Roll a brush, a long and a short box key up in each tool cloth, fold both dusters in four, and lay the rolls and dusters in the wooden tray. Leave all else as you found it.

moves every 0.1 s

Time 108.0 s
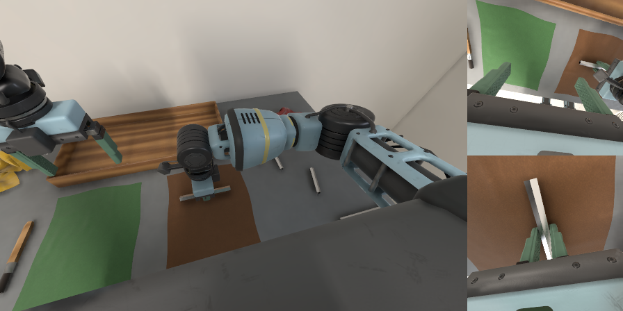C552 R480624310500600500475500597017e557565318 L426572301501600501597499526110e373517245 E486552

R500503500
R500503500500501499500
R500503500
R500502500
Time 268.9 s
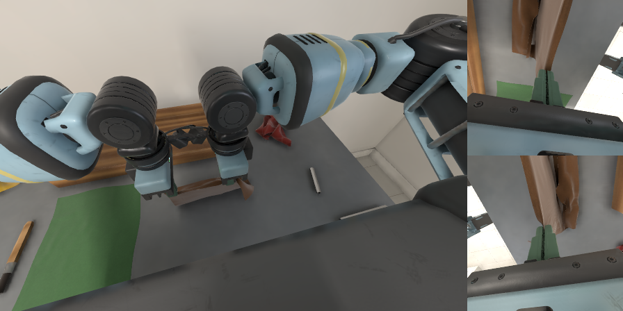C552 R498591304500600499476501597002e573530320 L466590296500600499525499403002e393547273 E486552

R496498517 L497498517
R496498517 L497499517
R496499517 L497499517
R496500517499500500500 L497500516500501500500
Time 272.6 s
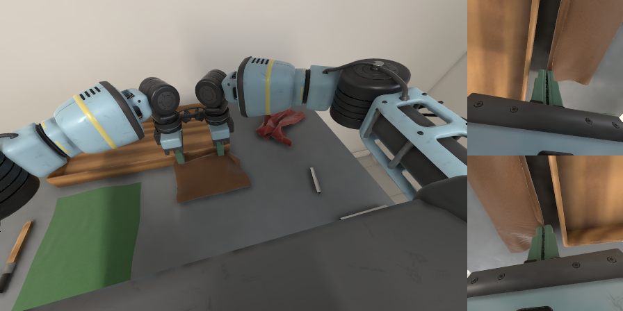C552 R490613342503599489476512596002e560545321 L458612333503599489524488404002e408556280 E486552

R501506499 L500506499
R501506499499500500500 L500506499499500500500
R500506499 L500506498
R500505498498500499500 L500505498498500500500
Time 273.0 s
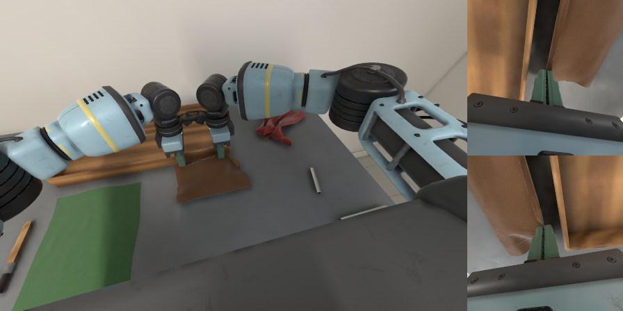C552 R490616341503599487476513596002e559547321 L458615333503599487524487404002e408557280 E486552

R500505498497500499500 L500505498497499499500
R500505498497500500500 L501505498497500499500
R501505498498500500500 L501505498498500499500
R501505498497500499500 L501505498497500500500
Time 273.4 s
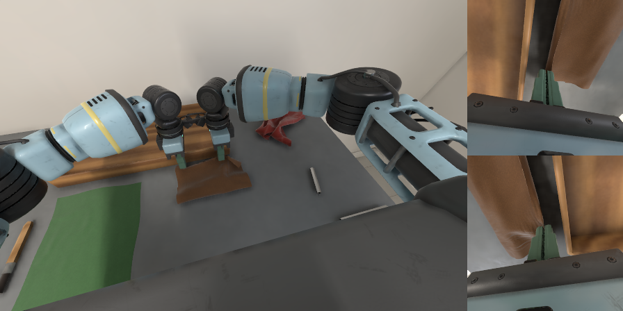C552 R490618340504599483476517595002e559549321 L458617332504599484524483405002e409559280 E486552

R501506497496500499500 L501505497496500499500
R500505497495500499500 L501506497495500499500
R501505498495500498500 L500505497495500499500
R501505497495500498500 L501505497495500499500
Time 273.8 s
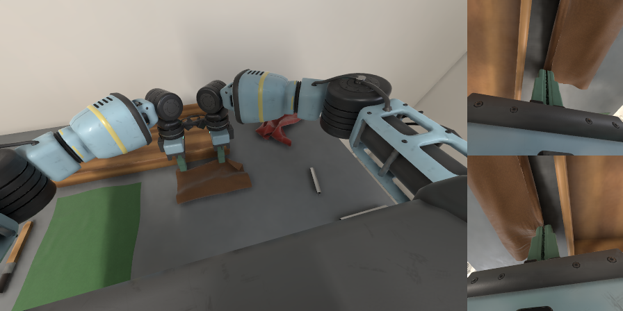C552 R491620339507597476476525594002e556551320 L459619330506597476524476406002e411560281 E486552

R501505496495500499500 L501505497495500499500
R500505497495500499500 L501505497495500499500
R500504498496500499500 L501504498496500499500
R500502499 L500502499498500499500
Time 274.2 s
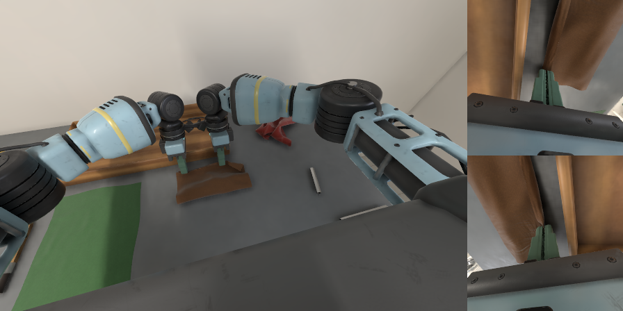C552 R491622338508595470477531592002e554553320 L459621329507595470524469408002e414562281 E486552

hold
hold
hold
R500500500500500500514 L500500500500500500514
hold
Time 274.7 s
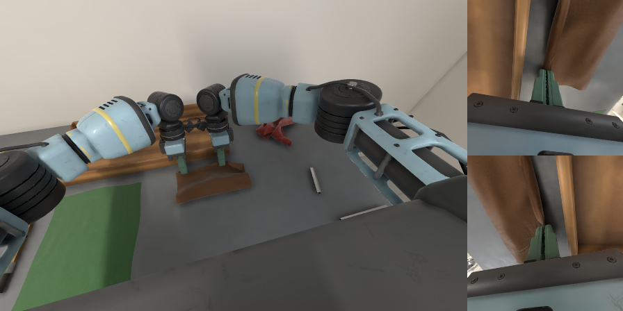C552 R491622338508595470477531592009e554553320 L459621329508595470523469408003e414562281 E486552

hold
hold
hold
hold
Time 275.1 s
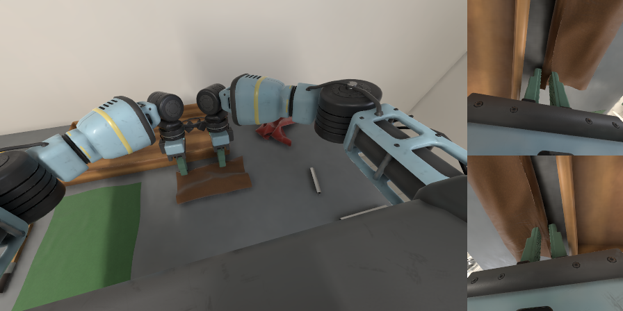C552 R491622338508595470477531592016e554553320 L459621329508595470523469408016e414562281 E486552

hold
hold
hold
hold
R500497501502500501500 L499497501502500501500
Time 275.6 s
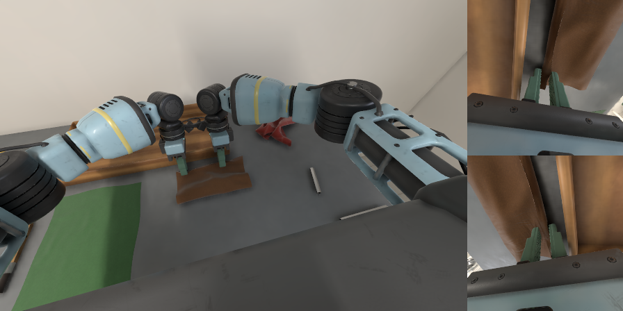C552 R491622338508595470477531592016e554553320 L459621329507595470524469408016e414562281 E486552

R500492503505500501500 L499492503505500501500
R499487504508500502500 L498487505509500502500
R499484504510500503500e513482503 L498484505511500502500
R500482503511500503500 L499482503510500502500e486486497
